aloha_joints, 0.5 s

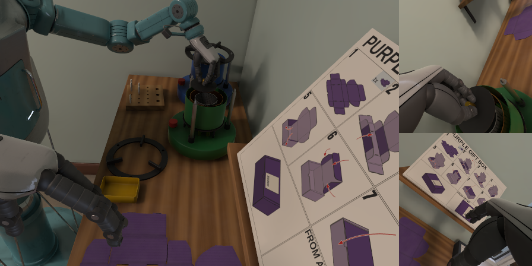R joints 105 77 -64 106 -105 75 -151, 524 -408 445, 29 0 -96, 96 0 29, 96, tips 15 -12 123, 21 106 124, 4 106 125. L joints 66 35 -28 83 54 -87 -1, 617 273 262, 0 0 -100, -91 41 0, 5, tips 16 -35 124, 24 -55 125, 6 -57 126. Torso joints 305. Base. Camera 654 -555 710, -3 78 -63, 99 12 10
[1.156, 0.603, -0.486, 1.456, 0.944, -1.527, -0.022, 0.06, 0.016, -0.035, 0.124, 0.024, -0.055, 0.125, 0.006, -0.057, 0.126, 1.838, 1.343, -1.113, 1.856, -1.828, 1.301, -2.634, 1.00, 0.015, -0.012, 0.123, 0.021, 0.106, 0.124, 0.004, 0.106, 0.125, 0.305, 0.000, 0.000, 0.000]

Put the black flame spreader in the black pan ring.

[1.077, 0.634, -0.448, 1.771, 1.158, -1.658, -0.083, 0.00, 0.016, -0.047, 0.120, 0.023, -0.050, 0.123, 0.005, -0.050, 0.123, 1.838, 1.343, -1.113, 1.856, -1.828, 1.302, -2.634, 1.00, 0.015, -0.012, 0.123, 0.021, 0.106, 0.124, 0.004, 0.106, 0.125, 0.304, 0.000, 0.000, 0.000]
